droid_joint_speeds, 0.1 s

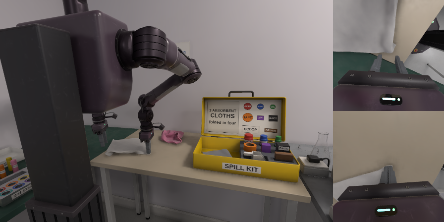R joints 76 18 -116 91 -60 -14 67, 400 -54 16, 0 0 -100, -100 -9 0, 1. L joints 85 52 -120 119 -57 -18 -101, 345 190 74, 2 -6 -100, -96 -29 0, 37. Torso joints 819. Base. Camera -461 -422 450, 94 27 -22, 27 -96 -5

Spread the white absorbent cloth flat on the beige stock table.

[0.00, -0.01, 0.00, 0.00, 0.00, 0.00, 0.00, 0.95, 0.06, -0.13, 0.04, 0.11, -0.27, -0.01, 0.31, 0.66, 0.000, 0.000, 0.000, 0.00]
